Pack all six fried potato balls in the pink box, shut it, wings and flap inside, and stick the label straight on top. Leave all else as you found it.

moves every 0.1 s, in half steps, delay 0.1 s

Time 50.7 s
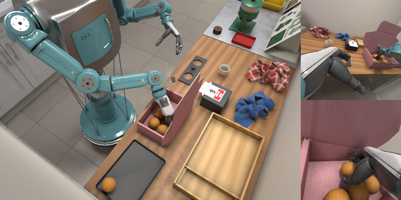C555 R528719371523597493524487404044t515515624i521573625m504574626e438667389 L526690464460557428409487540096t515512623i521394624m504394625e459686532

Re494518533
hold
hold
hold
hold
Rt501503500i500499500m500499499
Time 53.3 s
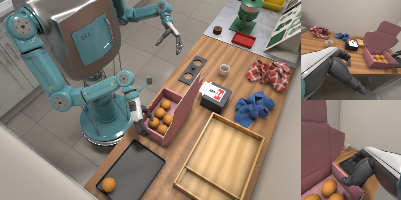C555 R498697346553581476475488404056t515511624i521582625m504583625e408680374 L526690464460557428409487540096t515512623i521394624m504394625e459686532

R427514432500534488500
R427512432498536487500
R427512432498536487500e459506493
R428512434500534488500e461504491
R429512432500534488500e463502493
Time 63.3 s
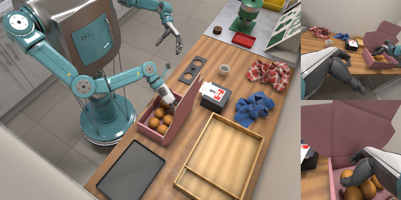C555 R534707383550587505527490404061t515509624i521585625m504584625e436664377 L526690464460557428409487540096t515512623i521394624m504394625e470666558

Le548424547
Le552422538
Le553420532
Le555420522
Le557422512
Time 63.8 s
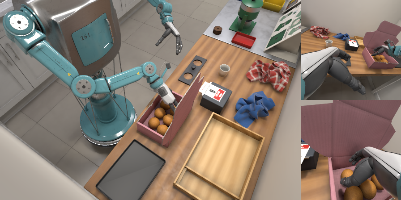C555 R534707384550587505527490404061t515509624i521585625m504584625e436664377 L526690464460557428409487540096t515512623i521394624m504394625e485645568

Le554426506
R498498500 Le549436499
R494480497501500496500 L496494487499500494500
R489458494502500490500 L495486471499498486500e489534496
R487446496502500488500 L496480463497496481500e467570492
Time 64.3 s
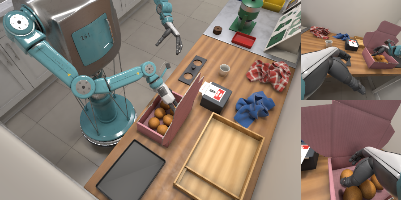C555 R533705383551586505527490404061t515509624i521585625m504584625e434664375 L525690462462558428409490540096t515512623i521394624m504394625e492636568

R482448489498500489500 L497480459498494477500e458586484
R468450466489502496500 L495476448499494473500e453606467
R449454442479502502500 L494470434498494467500
R440464426472502509500 L493466428496494463500
R437474422467504512500e461480444 L493466428496494463500
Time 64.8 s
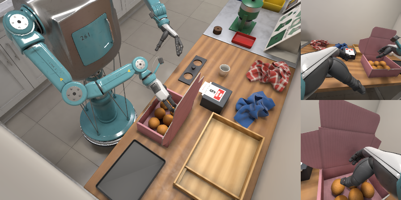C555 R522691372554584494525477406061t515509624i521585625m504584625e426662364 L525682446483563424408517535096t515512623i521394624m504394625e481664557

R437478422465504514500e463476447 L494466430496494463500
R437478420465504516500e460476450 L495466428495494462500
R439478418467502516500e457476454 L495468428495492462500
R446476415467500514500e455472455 L495468428496492463500
R461470410469496513500e455466455 L497468428496494465500
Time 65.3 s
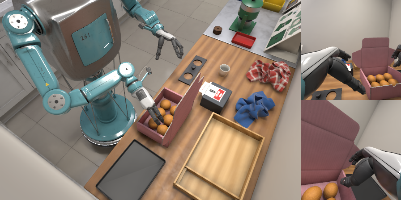C555 R507685352543585469528455415061t515509624i521585625m504584625e414655350 L524674428507562422416546529096t515512623i521394624m504394625e473684534

R478464407472492511500e457458456 L499470429496494465500
R498458406476484510500 L499472429496494463500
R517456407480478509500 L499472427496494463500e488522421
R527458415484474507500 L501472427496494465500e502512429
R535466429488470508500 L502472429496494465500e510508435
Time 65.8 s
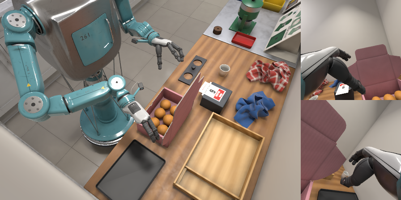C555 R506674325541579455545440434061t515509624i521585625m504584625e405644340 L525665407533552421436574522096t515512623i521394624m504394625e470691512

R539478450491466505500 L502472429496494463500e510504435
R542492469495464503500 L500472429496492463500e508502432
R542500481498462502500 L501470427495494462500e506498432
R539502487498464502500 L500474431496494467500e503496436
R528502491498474502500 L501482451498496477500e504494454
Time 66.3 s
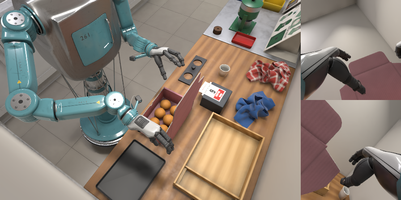C555 R516671316551579465565439455061t515509624i521585625m504584625e404638338 L526657388552535422463591516096t515512623i521394624m504394625e472691494

R517502497500484500500 L501490474499498486500e504496476
L501496492
L500498498
hold
R500500500
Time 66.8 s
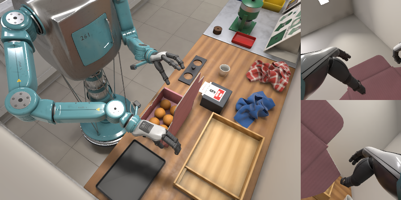C555 R519671316553579469568439460061t515509624i521585625m504584625e404637338 L526656385555531422468594515096t515512623i521394624m504394625e472690490

L504500499
L517500487e526494490
L529498473e546488482
L535498466e554484479
L537498466e554482479
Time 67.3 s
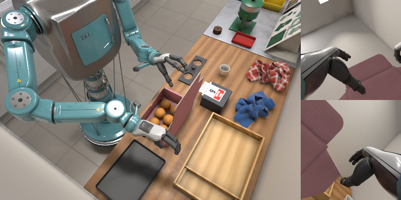C555 R519671316553579469568439460061t515509624i521585625m504584625e404637338 L532655379555531422468594515096t515512623i521394624m504394625e480688487

L536498468e553480479
L536500468e549478478
L534504468e546476480
L532508469e544474481
L525518476e537478488
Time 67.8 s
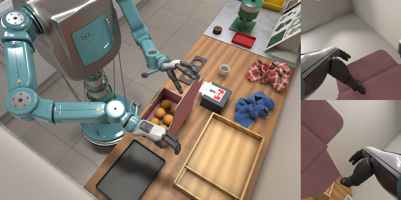C555 R519671316553579469568439460061t515509624i521585625m504584625e404637338 L540656371555531422468594514096t515512623i521394624m504394625e492682481

L517524485e527486497
L505526495e512496502
L495522503
L486516510
L479510513498500500500
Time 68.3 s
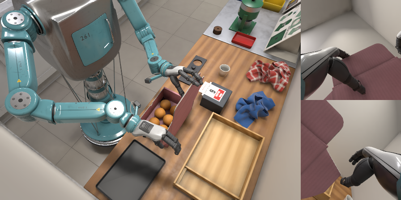C555 R519671316553579469568439460061t515509624i521585625m504584625e404637338 L540661370555530422468594514096t515512623i521392623m504394625e495681482

L477510512495500495500
L477514512489500492500i500503501
L477520512482500487500
L474526512478500484500i499505502
L471536513480500486500i498507503
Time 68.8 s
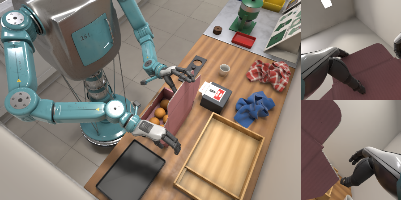C555 R519671316553579469568439460061t515509624i521585625m504584625e404637338 L534663373557515420477597502096t515512623i523388622m504394625e494682485

L471544513485500491500i498510504
L475554514495500495500i498513505
L481560513i497516506
L488566510505500505500i496519507
L488554508507500507500i497515505
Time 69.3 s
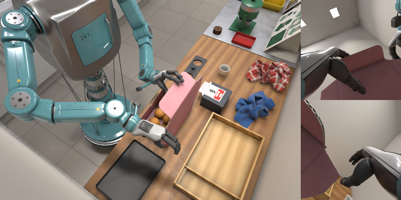C555 R519671316553579469568439460061t515509624i521585625m504584625e404637338 L528674377558508419482598496096t515512623i521394624m504393625e492684487

L486548510512500510500i498511503
L486544512518500513500i499506502
L488540512522500516500i500503501
L490538510525500517500i500502501
L497532506525500517500i501501500
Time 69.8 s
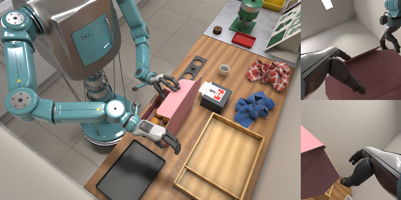C555 R519671316553579469568439460061t515509624i521585625m504584625e404637338 L524685381556529422469594513096t515512623i520400626m504392625e487687493

L502522502518500513500i501500500
L498498500498500500500i501499500m500503501
L494476499480500486500i500497499m500504501
L501462494473500481500i500496499m500504501
L508456489473502481500i500496499
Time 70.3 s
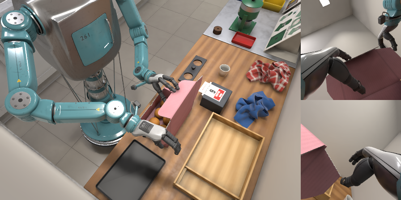C555 R519671316553579469568439460061t515509624i521585625m504584625e404637338 L524682380557520420474596506096t515512623i521399626m504394625e488687492

L510440488480502484500i500496499
L510432490488500490500i500497499
L505452495m500499499
hold
hold
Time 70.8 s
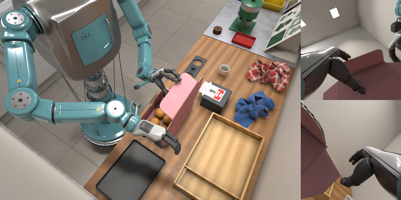C555 R519671316553579469568439460061t515509624i521585625m504584625e404637338 L526669378558507419482598496096t515512623i521394624m504394625e492685488

Lm500499500
hold
Re497522506
Re496544513
Re496556520
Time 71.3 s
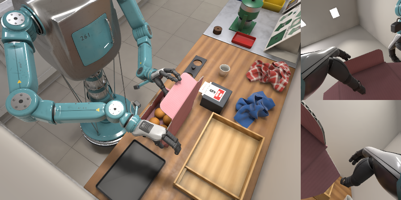C555 R519671316553579469568439459061t515509624i521585625m504584625e404641339 L526669378558507419482598496096t515512623i521394624m504393625e492685488

R500500500e498556524
Re501556527 Le494502499
Re503556529
Re506556534
Re509552538 L500500500
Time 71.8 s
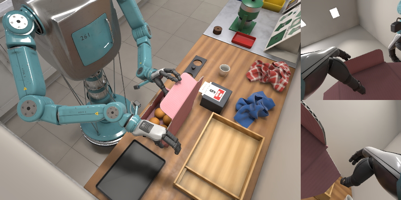C555 R519671316553579469568439459061t515509624i521585625m504584625e404656346 L526669378558507419482598496096t515512623i521394624m504393625e491685488

Re515550541
Re518550546
Re522548549
Re525542551
Re531538556
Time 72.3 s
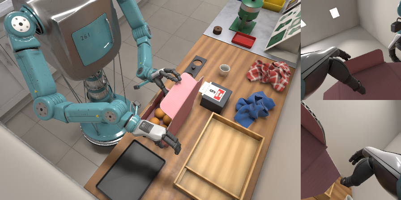C555 R519671316553579469568439459061t515509624i521585625m504584625e409668358 L526669378558507419482598496096t515512623i521394624m504393625e491685488

Re534534559
Re538530560
Re537522555
hold
hold
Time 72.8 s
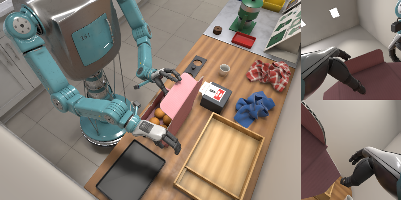C555 R519671316553579469568439460061t515509624i521585625m504584625e417674371 L526669378558507419482598496096t515512623i521394624m504393625e491685488

hold
hold
hold
R502498502498488500500 L513490541t500495501i500505501m500506500
R501498504498476500500 L528480580504500503500t500489501i500511501m500512500
R499500506500470500500 L539478598513500508500t500488501i500512501m500512500
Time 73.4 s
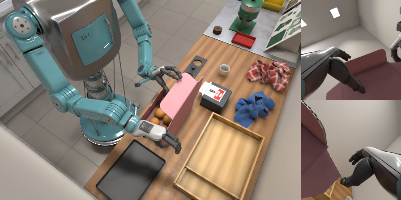C555 R519671316555579472571438466061t515509624i521585625m504584625e414673367 L529668386558509419481598497092t515507624i521400625m504400625e493685497

R499500506500472500500 L542478593522500512500t500487500i500512500m500512500
R500498502500480498500 L544482585528500515500i500507500
R500500500500488500500 L547484577530498515500t500489500i500507500
R500500500500494500500 L554490562532498516500t500497500i500501500e540460570
L563498546534500516500t500497500i500502500m500501500e571440555
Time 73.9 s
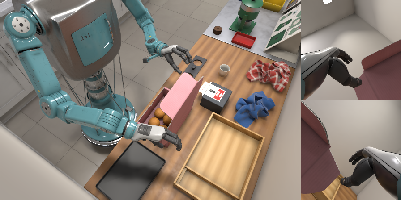C555 R519671318559578481575438478061t515509624i521585625m504584625e410669360 L541664408555536425468592521063t515491624i521413625m504411625e497680521

L575510522533500518500t501482499i500511500m500507500e584430531
L585518503531500518500t499500500i500502500m500502500e584430507
L589522490531498518500t500497500i500503500m500503500
L587522479533498518500t499509500i500496500
L575514456533500518500t500505500m500501500
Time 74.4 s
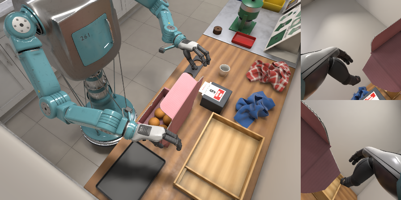C555 R519671318559578482575438478061t515509624i521585625m504584625e410669360 L563669409548564440455576546054t515486624i521418626m505416625e518662521

L559510441531500518500
L538504448522500514500
L518500465513500508500
L505500485
L499500494502500500500
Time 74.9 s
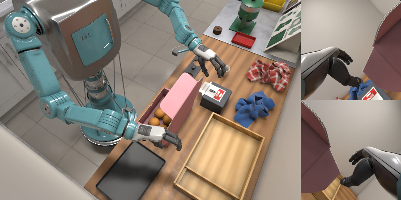C555 R519671318559578482575438478061t515509624i521585625m504584625e410669360 L572671399541578452449563558059t515490624i521416626m505416625e527653508

hold
hold
hold
hold
R505500509 L493500493
R509500516 L488502486
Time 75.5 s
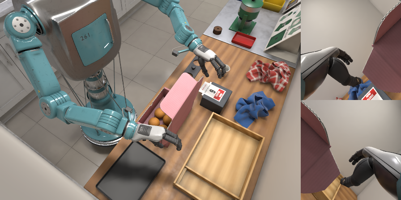C555 R520671319559578482575438478061t515509624i521585625m504584625e410669360 L570671398541578453449563559059t515490624i521416626m505416625e527654507

R508502522 L484502485e500500486
R502502521502500498500 L482502489
R492502521 L478500496
R486502522t501501500 L475502504
R483502525500498500500 L472502507502502500500
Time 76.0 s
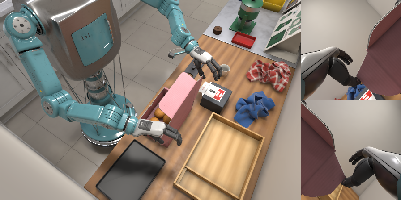C555 R519671323560578482575438477061t512509624i521585625m504584625e409672363 L566672396541578453449563559059t513490624i521416626m505416625e526655506

R483504527500496500500t504501501 L469504505500504500500
R485506528500492500500t506501501 L467506502500506500500t504500500
R488506530500490498500t508502501 L465506500498508502500
R490506533502490498500t510502501 L466506496498510502500t508499501
R492508535502490498500t511503501 L465506494498510502500t510499501
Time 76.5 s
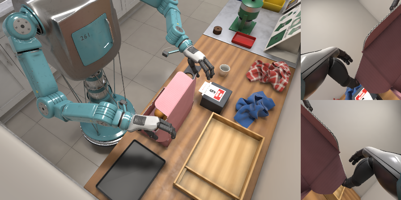C555 R514672330561578485576437483062t510508624i521585625m504584625e403674363 L558672398539578451453563562061t509492624i521416626m505416625e525656510

R494510533502488498500t512503500 L467508492498514500500t511498501
R495508530501482496500t509503500 L469508490496520499500t510498501
R497508530501472496500 L471508491496528499500
R497508530501468496500 L471508491496530499500t505498500
R498508532501480494500t501501500e483488483 L470508488494520499500
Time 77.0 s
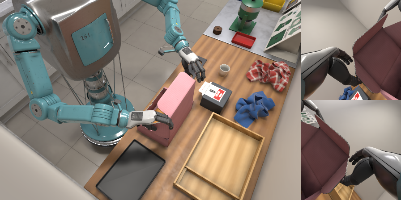C555 R513674338564576498576436498059t519510624i521585625m504584625e398672358 L550674396529577442466564569060t519491625i521416626m505416625e526654513

R499510538501492492500 L464510483494508499500t502498500
R500512547501498492500t500501500 L459512480492502497500t501498500
R500512543501500492500t500501500 L458512482492500497500t500498500
R500510533t500502500i500499500 L470510486i501501500
R501506518501502496500t500502500 L483506491496500499500t499496500i501502500m500501500
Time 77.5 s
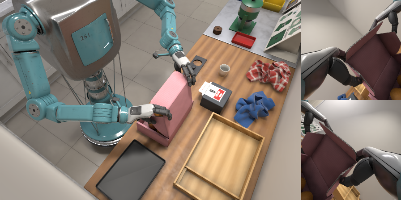C555 R513676348569573501573431501061t517509624i521585625m504584625e395675362 L541677392528573438470568567061t517492625i520415626m505416625e521661511

R501504508t500503500 L493504495t499492500i500505500m500503500
Rt500503500 Lt499487499i500508500m500504500
Ri500498500 Lt500490500i500506500
Li501506500m500503500
Rt500503500i501498500 L498502500t501497500i501504500
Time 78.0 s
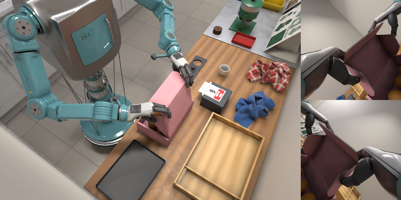C555 R513677349569572500572431500060t515509624i521584625m504584625e394676363 L540677391528572437470569566050t514485625i521418625m505421625e520663511

R500502502 Lt501499500i501503500
R486510510501500496500 L486512510496500497500t501500500i500502500m499500500e488514512
R473520517500500490500 L472522519491500496500i500501500e467534525
R466528522499500486500i500499500 L465530524487500494500t502500500m500499500e448550527
R466530522500500486500 L465532524487500494500t502501500e439554526
R470530519500500486500 L470532521489498496500e437550521
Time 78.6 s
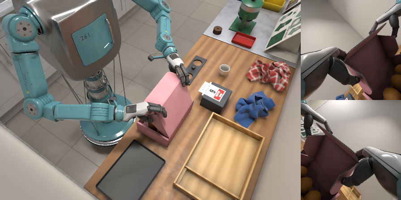C555 R507681353575567500567425500058t513511624i522583625m504584625e385679365 L535681395530567432473574561051t513486625i521418625m504421625e512671516

R475528516500498488500t503501500i500501500e460486483 L476530518489498496500t502501500e438544517
R476528512502500490500e469492492 L479528517489500496500i500501500e435544513
R474534510502500490500t504500501 L478532518489500494500
R472536509500500488500i499500500 L478536522489498494500i500501500m500499500
R476526508500500488500t503499500 L484530520491498496500
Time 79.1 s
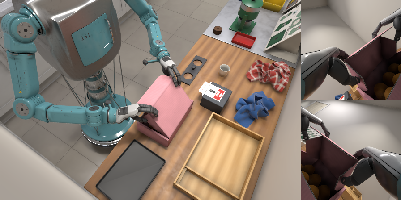C555 R501689356581559501559419500059t515511625i522585625m504584625e378683374 L529688400533558425477581553053t513487624i521417625m504420625e492683520

R485516503 L492520513t502500500
R494508501
R498502500500500498500t502500500 L500504502
Rt501499500
hold
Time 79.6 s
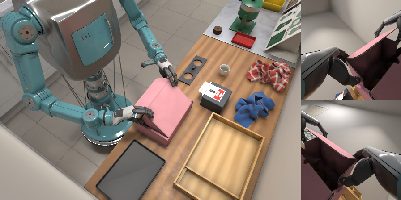C555 R498692357584555500555416500060t516510624i521585625m504584625e379687380 L527692402534555424477583550054t513487624i521416625m504420625e484686520

L502496502
L513470519499496508500
L521444532495492517500
L519436528495488526500t501503500i500499500m500497500
Rt501500500i501499500 L508440510494486532500i500498500m500496500
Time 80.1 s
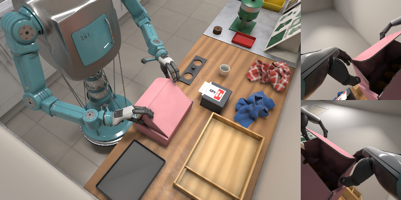C555 R498692357584555501555416500060t516509624i521585625m504584625e379687380 L530684406532557424468582548054t515488624i521418625m504419625e494680526

L498450498494486533500e541478495
L489460492494484535500
L478474486496484536500t500501500
Rt500500501 L468486476496486534500
L461498471494486533500
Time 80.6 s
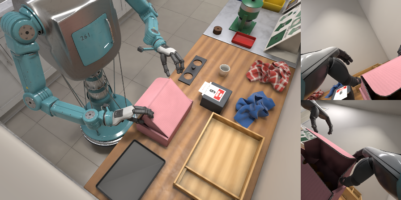C555 R498692357584555501555416500060t515509624i521585625m504584625e378687380 L526674404522563425435567537059t515490624i521416625m504416625e498680520

L457502468494484533500
Rt500499500i500498500 L457508466494484535500
Rt500502499i500497500m500499500 L460510464494484535500e452528437
L464518463494484533500e452522439
L472524463494486532500
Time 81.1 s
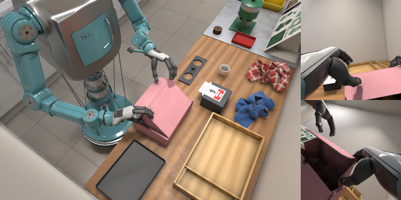C555 R498692357584555501555416500060t514509625i521585625m504584625e378687380 L516676396514564424415547524059t515491624i521416625m504416625e486688504

Rt501503500i500496500m500498500 L489534472498490522500
Rt501502500 L505540481500494512500
Rt501501500i500497500 L517542485
L519542487498500500500
L516540491497500495500e499500508
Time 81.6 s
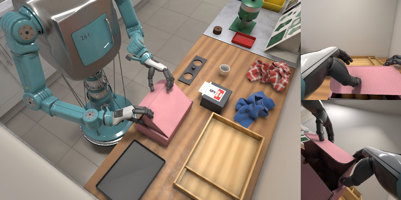C555 R498692357584555501555416500058t514509624i521583625m504582625e379687380 L515685389509564424408534518060t516491624i521416625m504416625e481690499

Ri500498500 L509542495494500489500e501500516
Ri500501500m500502500 L500546502487500479500e487504526
R502500500t501500500i500503500m500503500 L490546508483500473500t498499500e463508528
L486536508486500477500e464508518
Ri500501500 L491524503492500486500t497498500e482504509
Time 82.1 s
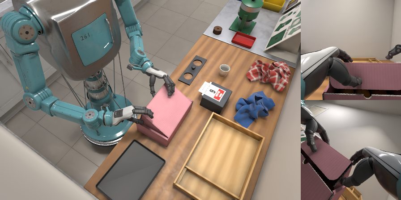C555 R498692357584555501555416500061t514508624i521584625m504584625e379687381 L515695389518554418414549514061t517492624i521416625m505414625e476691504

L498512500497500493500m499502500e495500503
Rt502503501 Lm499503500
Rt503504501
Lt498498500m500504500
Rt503505500 L502504500502500502500t498500500i500498500m500502500
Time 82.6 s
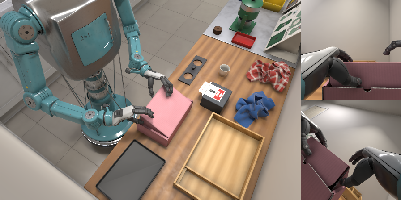C555 R498692357584555501555416500062t514507625i521584625m504584625e379687381 L515697389520552417416553512061t515492624i521416625m504414625e475691505

Rt503505500 L500506502506500511500
L496510501513500521500i500498500
Rt503505500 L495512503516500525500t498499500
L495514503518500526500m499504500
Rt504505500 L495516503519500528500t501500500
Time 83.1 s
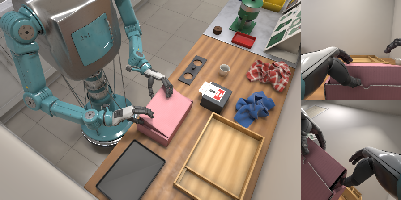C555 R498692357584555500555416500061t514508625i521584625m504584625e379687381 L514699390512562422409538517064t513492624i521414625m505412625e479690504

L496518501519502528500m498505500
L496524501518502526500
L496524501514500523500e522494490
Rt500499500 L496518501509500516500t501500500e513496494
Rt498497500 L498512500e504500499
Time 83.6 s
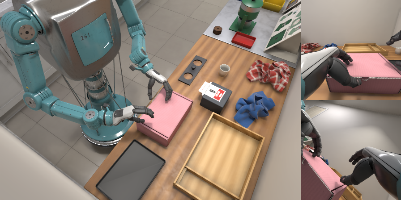C555 R498692357584555501555416500057t517512625i521584625m504584625e379687381 L512704391498573431404517521063t515492624i521414625m504414625e484689501

hold
Rt498498500 L502502502500500500500
L514468515501500496500
L529434530502500490500
L546440537502500478500m500499500
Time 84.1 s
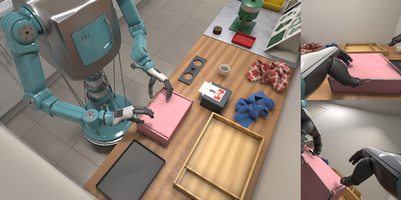C555 R498692357584555501555416500060t515510625i521584625m504584625e379687380 L515697394500573432404520521062t515492624i521414625m503417625e486688503

L558474537504500468500m501497500e536484539
L565496536505500462500
L565502534505502460500
L561506535505502460500
L561506535503500460500
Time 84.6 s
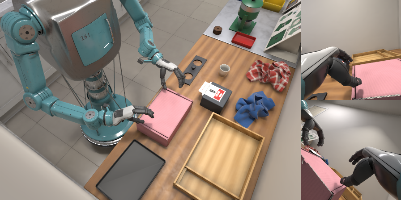C555 R498692357584555501555416500060t515510625i521584625m504584625e379687381 L532694403524572434416549523063t515492624i521414625m504414625e493684513

L561506533503500460500e507490532
L561506533503500460500
L563506534505500462500
L561508533505500462500
L558514531503500460500e491502506
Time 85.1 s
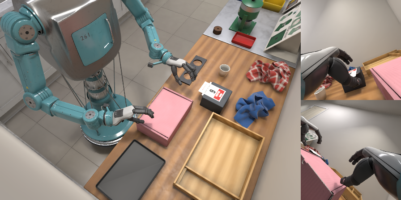C555 R498692357584555501555416500060t515510625i521584625m504584625e379687381 L550695412548561437439575526063t515492624i521414625m504414625e493682520

L552528528503500460500e492504499
L541548520505500462500e504502489
L530558514504500464500
L517544507503500472500
L509524504501500482500
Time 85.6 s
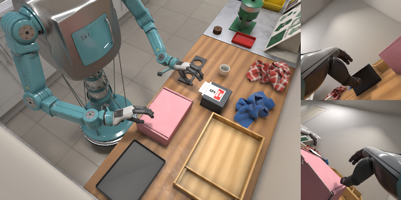C555 R498692357584555501555416500060t515510625i521584625m504584625e379687380 L560706417565544438466590528063t515492624i521414625m504414625e495682517

L504510501
hold
hold
L514500490t500497500i500503500m500503500
L528500481t500492500i500508500m500508500
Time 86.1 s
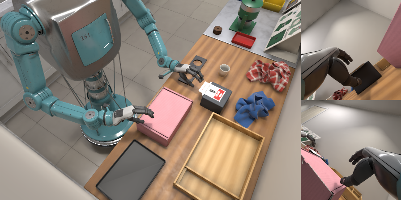C555 R498692357584555501555416500060t515510625i521584625m504584625e379687380 L562707417567542438469591528062t515492624i521415625m504414625e497682515

L533500475502502500500t500488500i500512500m500512500
L531500475t500489500i500512500m500512500
L523500484t500490500i500511500m500511500
L514498492t500492500i500506500m500505500
L505500497t500497500i500504500m500504500
